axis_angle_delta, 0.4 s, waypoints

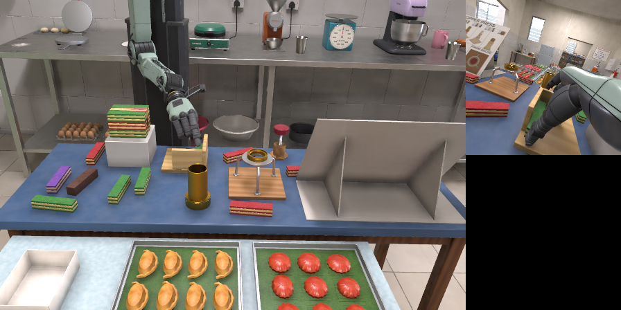R 518 303 70, 38 44 -82, 88 12 47, 83, tips 19 -13 147, 20 125 148, 8 52 89, -13 48 79. Base. Camera 1570 512 602, -88 -8 -47, -11 99 3

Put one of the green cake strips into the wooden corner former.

position: 0.7 0.1 -0.1; rotation: 0.34 0.78 -0.53 0.2; gripper: 8.2; thumb: 0.0 0.0 0.1; index: 0.0 -0.2 0.0; middle: 0.0 0.0 0.0; ring: 0.0 0.0 0.0
